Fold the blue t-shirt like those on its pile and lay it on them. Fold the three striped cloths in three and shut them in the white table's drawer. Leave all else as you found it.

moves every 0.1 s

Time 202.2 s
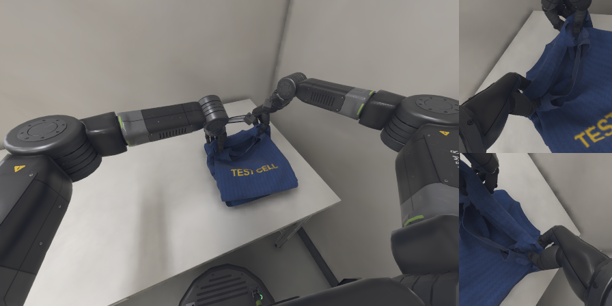C548 R533614385512598487431518570000t521542623i520559627m505556624r488547619l472553609e593552314 L492617357501598482505482402003t514457624i522439625m504438625r488446620l473442609e425555299 E488545

R494508511499498498500 L497507506499499500500
R494508511499499499500 L497507506499499500500
R494508512499499499500 L497506506498499500500
R495508512499499498500 L497506506
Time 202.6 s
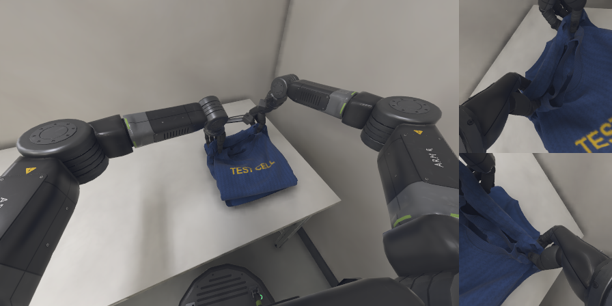C548 R531619390515598485429521568000t521542623i520559627m505556624r488547619l472553609e585555318 L491620360501598479506479402003t514457624i522439625m504438625r488446620l473442609e427558299 E488545

R494508511499499498500 L497507506499499500500
R494508510500498499500 L497507505498499500500
R495507509500498499500 L498506504498498500500
R497506508499498498500 L498506503499498500500
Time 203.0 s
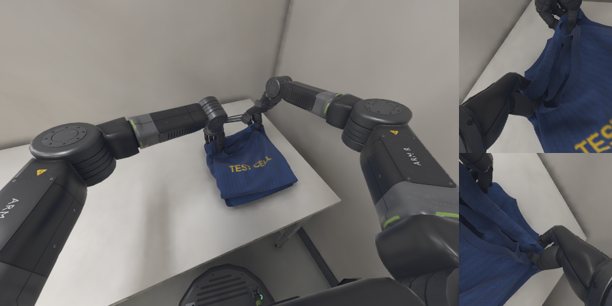C548 R529623395517597485428523566000t521542623i520559627m505556624r488547619l472553609e577558321 L490623363502597477508476403003t514457624i522439625m504438625r488446620l473442609e430560299 E488545

R497506507 L498506503499498500500
R496506507499498498500 L498506504498498499500
R496506507 L498506503498498499500
R496506506499498498500 L498506503
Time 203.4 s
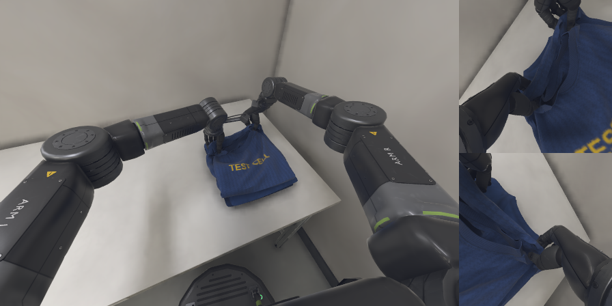C548 R528626398520597483427526563000t521542623i520559627m505556624r488547619l472553609e568560323 L490626365503597474510474404003t514457624i522439625m504438625r488446620l473442609e432562300 E488545

R498505505 L498505503499499500500
R498503504500499499500 L498505502
R499502502 L498505500499499500500
L498504500
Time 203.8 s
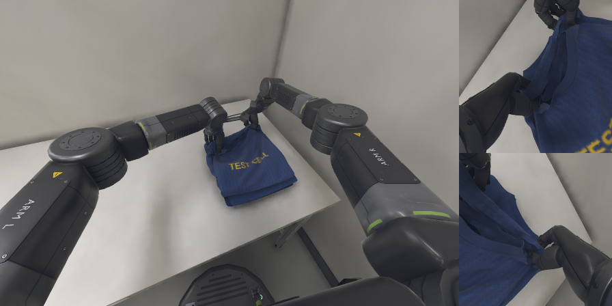C548 R527627401521596483426527562000t521542623i520559627m505556624r488547619l472553609e561562324 L490627366504596473511473404004t514457624i522438626m504438625r488446620l473442609e434563301 E488545

hold
hold
Ri499477490
Rt498519491i500485494m500499498r500507502l499506501 Lt504480489i498512495m500505497r500496501l499495500
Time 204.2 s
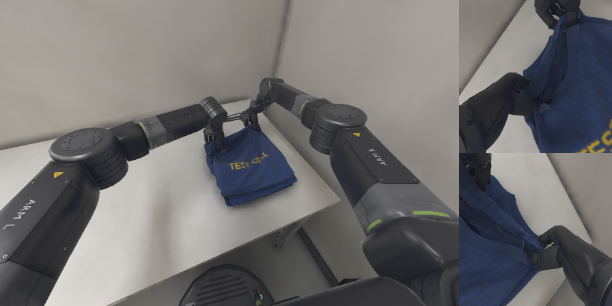C548 R527628401521596483426527562000t522542623i523559627m505556625r488547619l472553609e561562324 L490627367504596472511472405004t514457624i522438626m504438625r488446620l473442609e434563301 E488545

Rt494494499i498503498m499511500r500515502l498513501 Lt502505499i499497499m500494500r500487501l498486501
Rt492477502i496514499m500513500r499526502l499522500 Lt501523501i500487500m500487500r500483501l500483500
R500499499500500500500t494474502i499515500m500516501r500519501l501519499 Lt501526501i500486500m500486500r500486500l501489500
Rt496476501i499518500m500511501r500510500l502510499 Lt500525501i500487500r500488500l501492499
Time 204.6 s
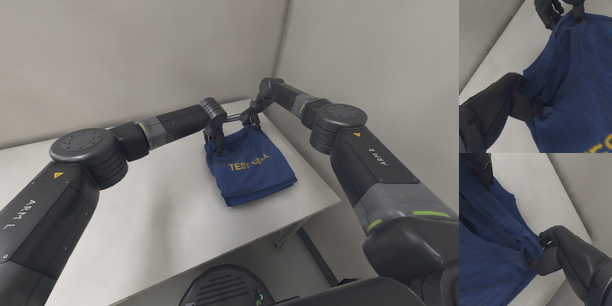C548 R527628400521596483426527562030t516524625i521568625m504570625r487571622l471574610e561562323 L489628366504596472512472405031t515475624i521430625m504427625r488430622l472426610e434563300 E488545

Rt499489499i499514499r500506500l501505500 Lt500517499i500489500m500494500r500493500
Rt500499500i499511499 Lt500510499r500497500
Rt501503500 Li500493501m500498501
Ri500505501 Lt500493500i500500501m500500501r500504500l500504500
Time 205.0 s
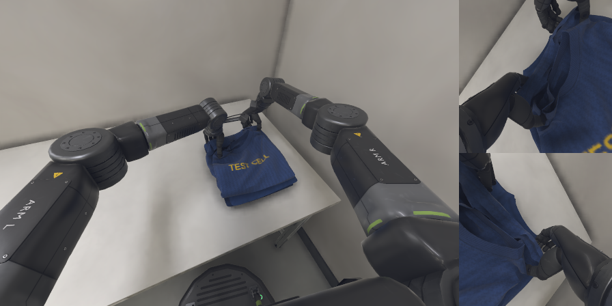C548 R527627401521596483426527562047t515516624i520579624m504576625r487576622l472579610e561562324 L489627366504596473512472405053t516491623i521423625m504422625r488423621l472421609e434563300 E488545

Rt500505500i500501501m500499500r500496500l501496500 Lt501479499i500507500m500504500
Rt500509499i500497501m500497499 Lt502468495i500514498m500507498
Rt501510499i500496500 Lt502471493i500515497m500508498r500502500l500502500
Rt501506499i500496500m500497499r500498500l500497500 Lt500487497i500509498m500507499r500506500l500505500
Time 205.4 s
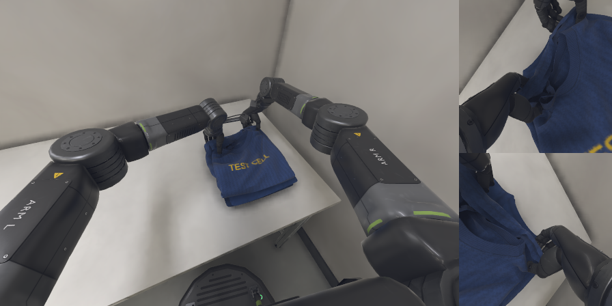C548 R527627401520596483426527562036t515524623i520577625m504574625r487573622l473575610e561562323 L489628366504596473512472405015t517461620i521435623m504429624r488427621l472426609e434563300 E488545

Rt500501500m500498500r500498500l500497500 Lt499501501i500503500r500507500l500507500
Rr500497500l500497500 Lt499506503i500501501m500503501r500507500l500507500
Rt500498501 Lt499507503i500500501m500501501r500505500
Rt500498501l500498500 Lt499506503m500501501r500504500l500503500
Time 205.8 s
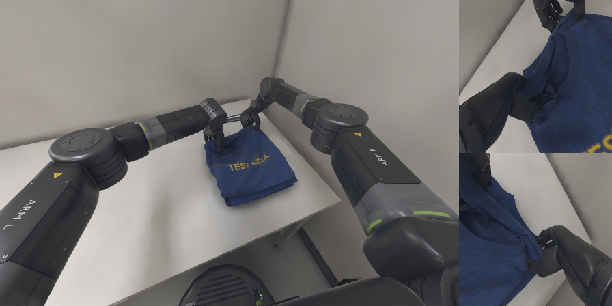C548 R527627401521596483426527562033t515525624i520575625m504572625r487570622l473572610e562562323 L489628366504596473512472405015t516465622i521436624m504433624r488436622l472434609e434563300 E488545

Rm500499501r500499500 Lt499504502r500503500l500503500
Rr500499500 Lt499503501
Rm500499500r500499500l500499500 Lm500501500r500502500l500502500
Rm500499500r500499500 Lt500503500l500502500
Rr500499500l500499500 Li500500501
Lt500502501
Lt500502501
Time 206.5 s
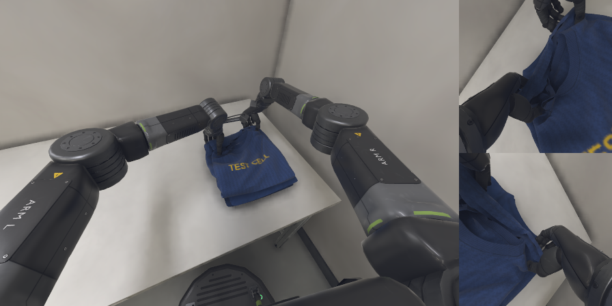C548 R527627401521596483426527562034t515524624i520575625m504571625r487568622l473570610e562562323 L489628366504596472512472405020t515470623i521435625m504435625r488440622l472438609e434563300 E488545

hold
Li500501500m500501500r500501500
hold
Ll500501500
Lt500499500r500501500
R500500498 L499499500501500500500
R499498499501500501500 L498498501502500501500
R499495500502500502500 L497496504503500501500i500501500
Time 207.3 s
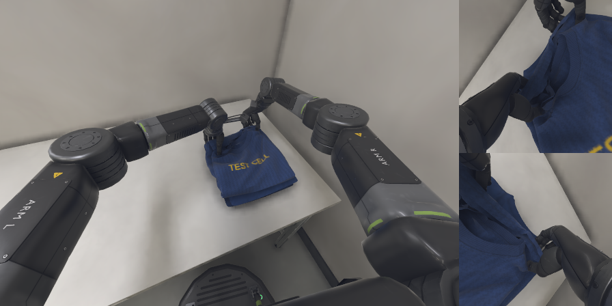C548 R527627401519597484426525562033t515524624i520574625m504570625r487568622l473570610e562562323 L489628367503597474512474404020t515471624i521436626m504436625r488441622l472439609e434563300 E488545

R499492501503500503500 L496494506505500500500
R498491502503500503500 L495495508506500500500
R498492502503500503500 L494496508505500501500
R498493502503500504500 L493497509504500501500
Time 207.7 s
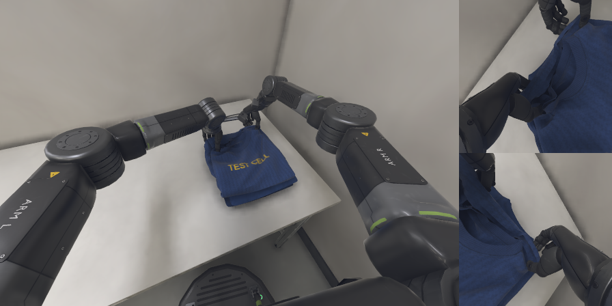C548 R527624402515598488425520563033t515524624i520574625m504570625r487568622l473570610e565561323 L487626371502598481512481403020t515471624i521436626m504436625r488441622l472439609e433562300 E488545

R499494502503500504500 L493497510505500500500
R499496502502500503500t500495500i501500501m500504500r500507500l500507500 L493498510505500500500
R499496502502500502500t500493500i501502501m500506500r500509500l500509500e498498500 L493498509505500500500m500501501
R498495502503500503500 L492498509504500500500
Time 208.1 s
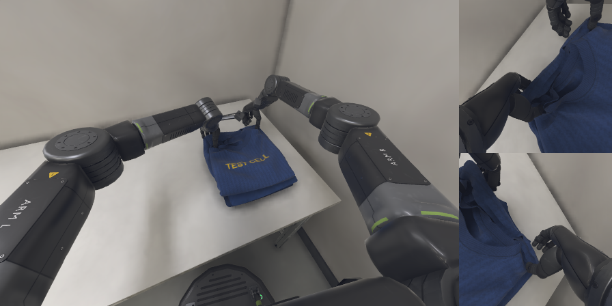C548 R526623404511599491424514564041t515519624i521575626m504575625r487575622l473577610e566561323 L484626376502599487512487402020t515471624i521436626m504436625r488441622l472439609e432562300 E488545

R499494502503500503500i500501500 L492498510504500501500i500501500m500501500r500501500l501501500
R500496501503500503500 L493498510505500501500
R499496502503500503500 L494498509505500500500
R500490500502501503500 L492493507505500500500
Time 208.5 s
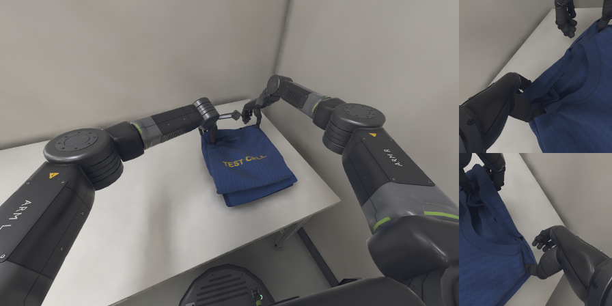C548 R526622406506600495424508564044t515517624i521576626m504576625r487577622l473579610e569561322 L482625380501600494512494401019t516471624i521437626m504437625r488442622l473440609e432563299 E488545

R500482498503502503500 L490485504506500501500
R502475497504503503500 L489478502507500501500
R502473495503503504500 L489476500508500501500
R505472489502504503500 L487476492506500500500
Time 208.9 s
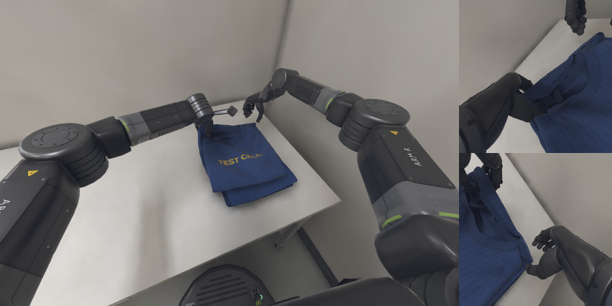C548 R527612405501600499426501568044t515517624i521576626m504576625r487577622l473579610e577558321 L477617382499600504512504401019t516471624i521437626m504437625r488442622l473440609e426559299 E488545

R509473480501505501500e533481489 L483477479e470484492
R512475473500505500500e536480485 L480477470e467482490
R513475469500505501500e535482483 L479478466499500500500
R513475468500506500500 L479480465498500500500
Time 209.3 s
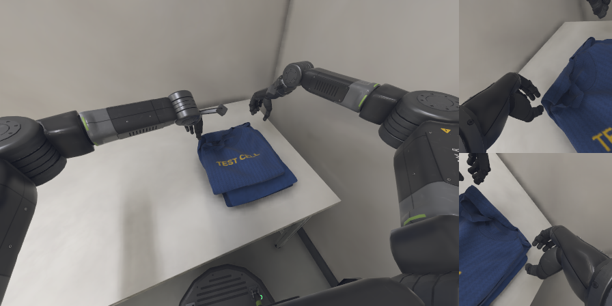C548 R532602394500600501432499573044t515517624i521576626m504576625r487577622l473579610e592550314 L469608370499600505512505401018t515470624i521437626m504437625r488442622l473440609e412553294 E488545

R513475469500506500500 L480480466497500500500t500502500i500497500m500497500r500491500l500493500
R513476470499505500500 L479480466t500508500i500491500m500492500l500489500
R513476469499505500500 L479479465498500500500t500512500i500487500m500488500r500487500l499484500
R513475469499505500500 L479480465r500489500l500489500
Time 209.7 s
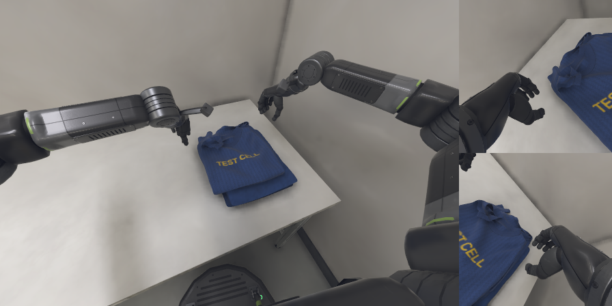C548 R538592381500600501438500579044t515517624i521576626m504576625r487577622l473579610e605545306 L461600356500600503512503401038t515480624i521426626m504427625r488430622l472426610e398548287 E488545

R513475469500505500500 L480480465498500500500r500491500l500493500e475487480
R513475470500505500500 L480479465e477486479
R513475469499505500500 L479479465497500500500e475488476
R511478473499505500500 L482481470e480491479
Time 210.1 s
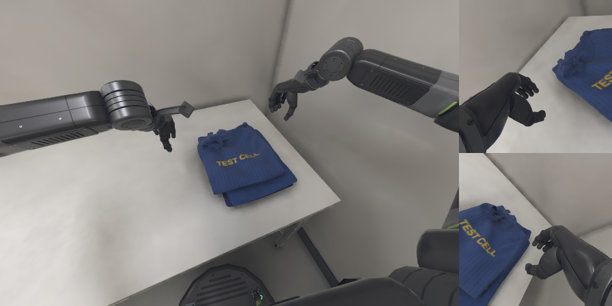C548 R544582369500600501445499583044t515517624i521576626m504576625r487577622l473579610e614542297 L452591342500600501512501401044t515483624i521424626m504424625r488423622l472422610e387543278 E488545

R508483479499504499500 L486486476e486494484
R505489488 L491492485e492496490
R502496495 L496497494
R500498499500500500500
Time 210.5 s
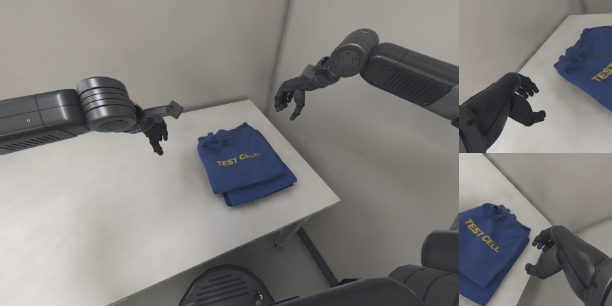C548 R546578365500600500447500585044t515517624i521576626m504576625r487577622l473579610e617541293 L449588337500600500512500401044t515483624i521424626m504424625r488423622l472422610e383541273 E488545

hold
Lt500499500i500501500r500501500l500499500
R497501497500498500500t500495500i500506500m500506500r500506500l500506500 L501500499500502500500t500494500i500506500m500505500r500505500l500503500
R494506494500494500500t500489500i500511500m500511500r500512500l500511499 L504502500500505499500t500495500
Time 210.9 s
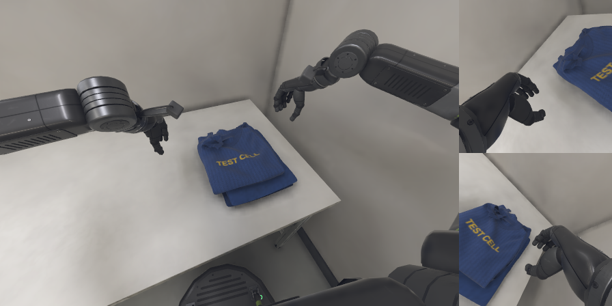C548 R545579364500600500445500584050t515514624i521580626m504580626r487580622l472583610e617541293 L450589337500600500510500401037t515479624i521427626m504427625r488426622l472423610e383541273 E488545

R490514491500490500500t500484500i500516500m500515500r500515500l500511498 L508505502500508499500t500495500i500506500m500505500r500505500l500503500
R486520488500486500500t500483500i500516500m500516500r500516499l500511497 L511508504500510500500t500496500i500506500m500505500r500505500l500504500
R484522486500484500500t500484500i500513500m500516500r500513499l500511496e500506501 L513509505500512500500i500506500m500505500r500505500l500504500
R484523486500483500500t500489499r500510500l500509496e499504502 L514510505500513500500t500496500i500506500m500505500r500505500l500504500
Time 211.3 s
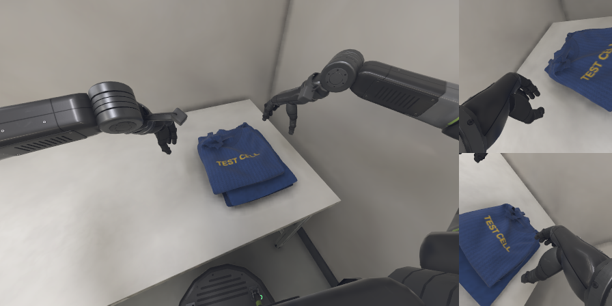C548 R541587360500600500431500573088t515495624i521598626m504598626r487598621l472596606e617544293 L454592339500600500497500400027t515475624i521434626m504432625r488432622l472427610e384543274 E488545

R484522486500483500500i500505499r500506500l500506497 L514509504501513500500t500496500i500506500m500505500r500505500l500504500
R484523486500483500500 L514509504501513500500t500496500i500506500m500505500r500505500l500505500
R484523486500484500500 L513509504500513500500t500496500i500506500m500505500r500505500l500505500
R483523486500483500500 L513509504500513499500t500496500i500507500m500505500r500505500l500506500
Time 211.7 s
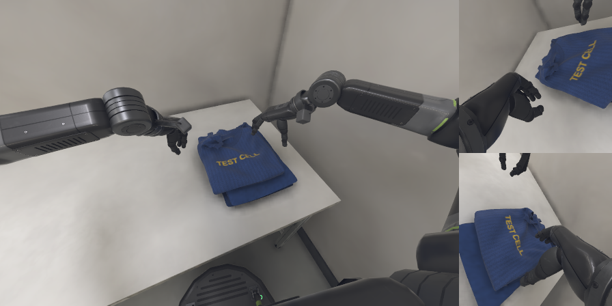C548 R533598354501600500414501551096t515490624i521603625m504603626r487604622l472602603e616547295 L461597342499600500475500403014t516470624i521442626m504440625r488439622l472434610e386546277 E488545

R483523486500483501500 L514510505500513499500t499496500i500507500m500505500r500505500l500506500
R484523486500483501500 L514509505500513500500t499496500i500506499m500505500r500505500l500506500
R484523486500483500500 L514509505501513500500t500495500i500504499m500505500r500505500l500506500
R484523486500483500500 L514509504501513499500t500495500m500505500r500505500l500506500e506504506
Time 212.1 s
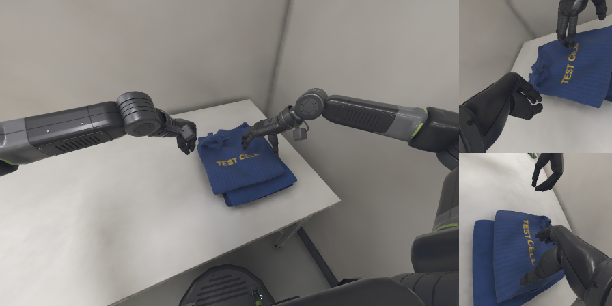C548 R526609348500600500404500527096t515490624i521603625m504603626r487604621l472602603e613551299 L468601344500600500457500410002t515465624i521449625m504446625r487445622l472442610e389549280 E488545

R483523486500484500500e488508512 L513509504500513499500t500495500m500504500r500505500l501506500
R483523486500484500500e489508511 L513509505500513500500t500495500m500503500r500503500
R484523487500483500500e487510512 L514509505500513500500t500495500
R485524486500483500500 L514510504500512500500t500495498i500503499m500502499
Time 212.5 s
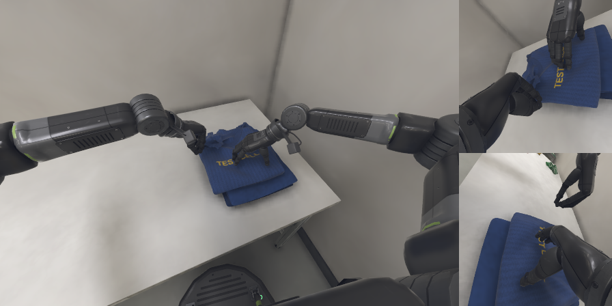C548 R519619343500600500400500502096t515490624i521603625m504603626r487604621l472602603e608555304 L474606347500600499440499420000t515460625i521449626m504450625r487449622l473447610e393551283 E488545

R486519488500486500500 L512507504501511500500t502483493i499509496m500504497
R489514490500489500500 L509505502501509499500t502482493i499510496m500505498
R493508494500493500500 L505503501500505499500t501492497i499505498m500501499
R496503497 Lt501499499i499503499m501500500
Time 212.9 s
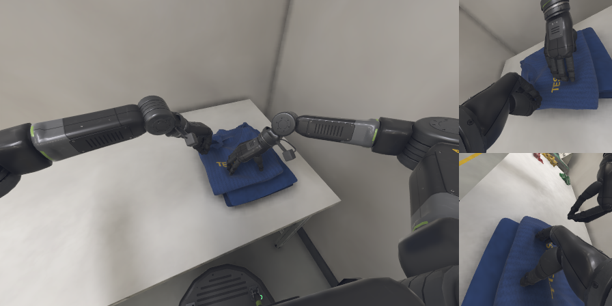C548 R516625340500600500401500488096t515490624i521603625m504603626r487604621l472602603e604559307 L477608348500600500432500427000t514456623i522449625m503451625r487449622l473447610e396554285 E488545

R499500498 L500499499i500503499
Rt500501500
Li500502499
hold
Ri499501500
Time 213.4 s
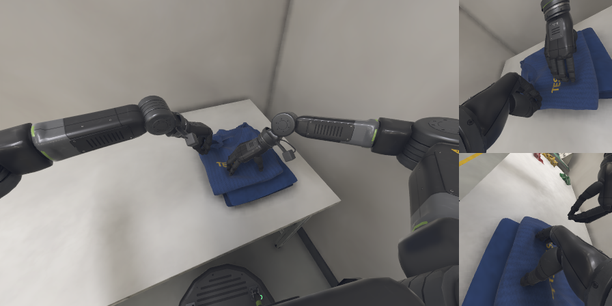C548 R516625340500600500401500488096t515490623i521603625m504603626r487604621l472602603e603559307 L477608348500600500432500427000t515459623i522449625m505450625r487449622l473447610e396554286 E488545

hold
R499501499 L499499499
R499504499
R500505499
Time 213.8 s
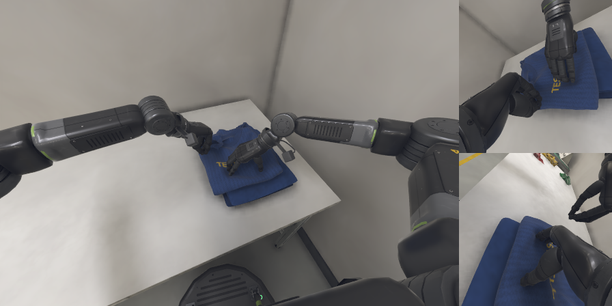C548 R516626340500600500401500488096t515490623i520604625m504603626r487604621l472602603e603559307 L477608348500600500432500427000t515459623i522449625m505450625r487449622l473447610e396554286 E488545

R500504499i501500500
hold
Rt501502500
hold
Rt501504500i500499500
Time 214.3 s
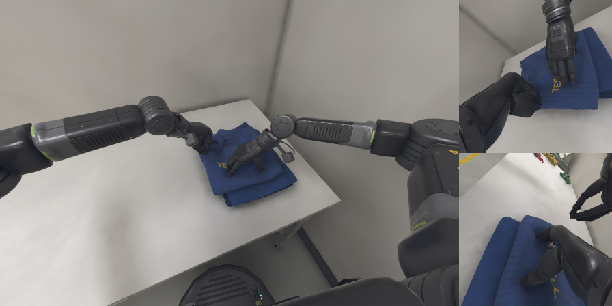C548 R516627340500600500401500488096t515490623i521604625m504604626r487604621l472602603e603560307 L477608348500600500432500427000t515459623i522449625m505450625r487449622l473447610e396554286 E488545

Rt501504501m500501499
R500502498t501503501
R502502497
R504502495500499500500
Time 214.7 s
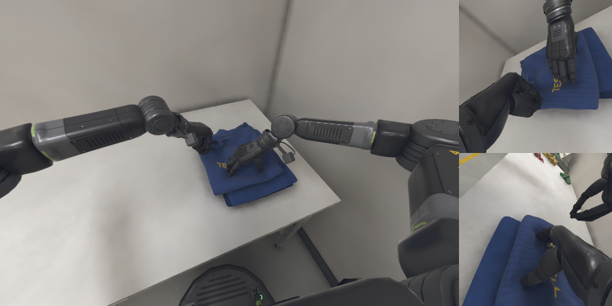C548 R516627340500600500401500488096t515492623i521604624m504604625r487604621l472602603e604560307 L477608348500600500432500427000t515459623i522449625m505450625r487449622l473447610e396554286 E488545

R505502494i500498500
R506502493500499500500i501496501
R506502493500499500500i501495501m500499501
R507501493i500495502
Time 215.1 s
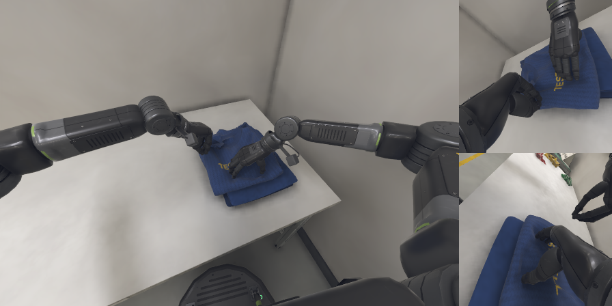C548 R518627338500600501401500487093t514495624i521601625m504605625r487604621l472602603e606560306 L477608348500600500432500427000t515459623i522449625m505450625r487449622l473447610e396554286 E488545

R507502493499499500500t503500500i500494502 Lt501497500i499503499
R507502493t503499500i500494502
R507502493500499500500i500494501
R507501493500498500500
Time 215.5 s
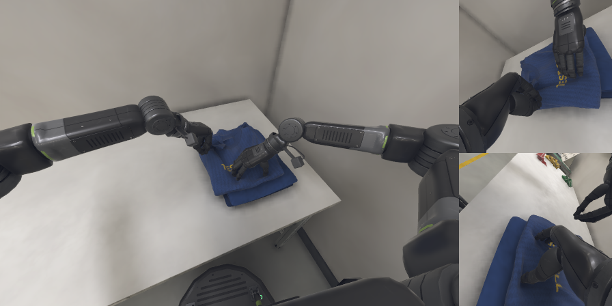C548 R521627336499600501401499486091t516495624i520597626m503605625r487604621l472602603e608560303 L477608348500600500432500427000t515459624i521449625m505450625r487449622l473447610e396554286 E488545

R507501493m501498501
R506501493i501497501
R506501493500499499500m501497500 Lt500497499i500503499
R506501493
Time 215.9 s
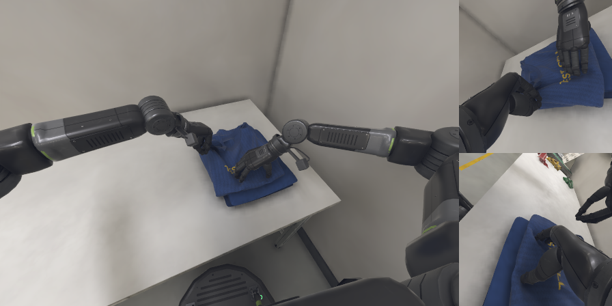C548 R523627334499600501401499484091t517494624i521596627m504604625r487604621l472602603e610560301 L477608348500600500432500427000t515458624i521449625m505450625r487449622l473447610e396554286 E488545

R506501493500498499500
R506501494
R504501495t500500499i501498500
R502501497
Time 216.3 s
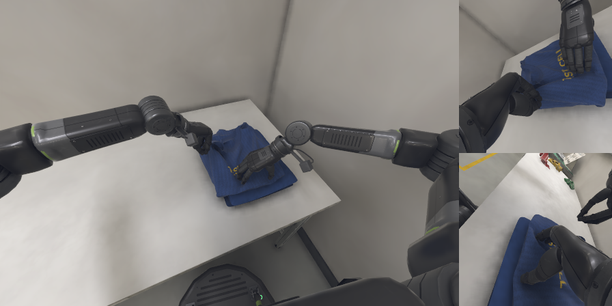C548 R525627332499600501401499483090t517495624i521597626m504603625r487604621l472602603e612560300 L477608348500600500432500427000t514458624i521449625m505450625r487449622l473447610e396554286 E488545

Rt499500500i501498500
hold
Rt500501501m501500501
Rt500499500i500497501
Rt500499500i500496501
hold
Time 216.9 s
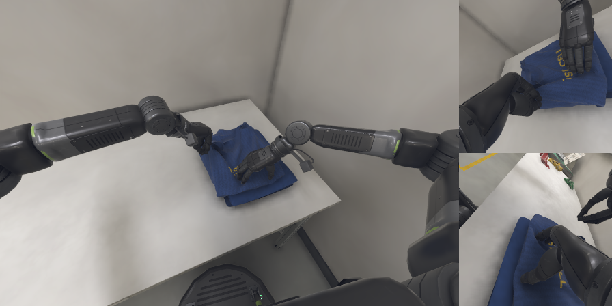C548 R525627332499600501401499483091t516494624i521597626m504603625r487604621l472602603e612560300 L477608348500600500432500427000t514458624i521449625m505450625r487449622l473447610e396554286 E488545

hold
Rm500500499
Ri501496501
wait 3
Ri500496501
hold
Rm500501501
Ri501497501
Ri501498500
hold
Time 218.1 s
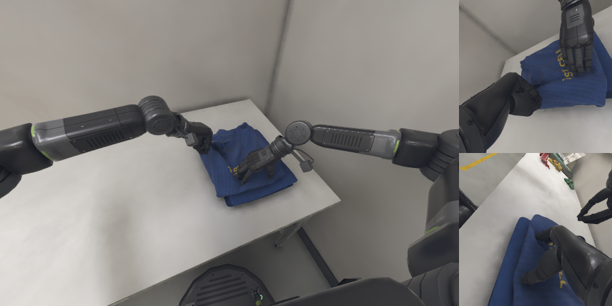C548 R525627332499600501401499483091t516494624i521596627m504604626r487604621l472602603e612560300 L477608348500600500432500427000t514458624i521449625m505450625r487449622l473447610e396554286 E488545

Ri501500500m501500500
Ri501503499
Rt499500499i501505498
R499501499i501506498
R498501500i501507498e495497505
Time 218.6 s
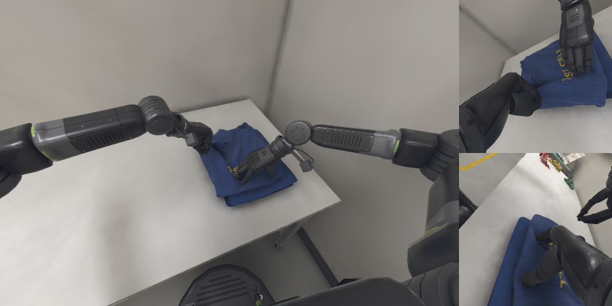C548 R525627333499600501401499483090t515495623i521596627m504604626r487604621l472602603e612560300 L477608348500600500432500427000t514458624i521449625m505450625r487449622l473447610e396554286 E488545

R495501502500500499500i501508497m500500499
R493501503500501499500t500501501i501509497
R492501504i500509497
R492500505500501499500i500509497
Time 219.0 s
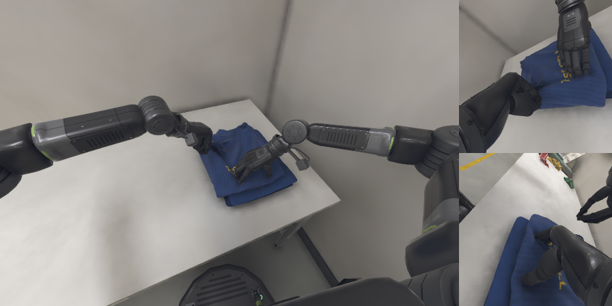C548 R523628334499600500401500484093t515494624i522601626m505603625r487604621l472602603e610560302 L477608348500600500432500427000t514458624i521449625m505450625r487449622l473447610e396554286 E488545

R492500505t500501500
R492500505500501500500i499506498m499501501
R492500505500501500500
R492500505
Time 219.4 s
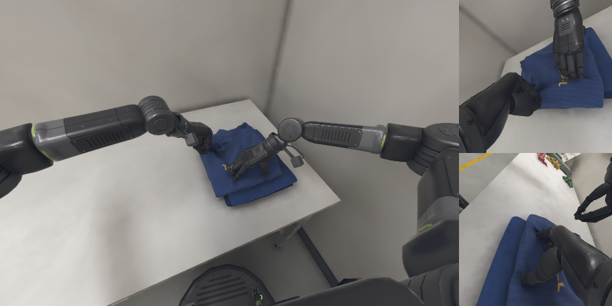C548 R520628337499600500401499485096t516494624i521607624m505603625r487604621l472602603e607560304 L477608348500600500432500427000t514458624i521449625m505450625r487449622l473447610e396554286 E488545

R492500505501501499500t499500500i500501500m498502500
R492500505501502499500i500499500
R493500505i500498501
R493500504500501500500
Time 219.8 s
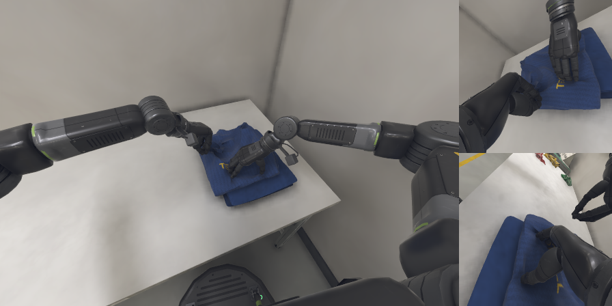C548 R517627339500600500401500487095t516494624i521605625m504604625r487604621l472602603e605560306 L477608348500600500432500427000t514458624i521449625m505450625r487449622l473447610e396554286 E488545

R494500503500501500500
R495500503i501500500
Ri500499500
R498500500
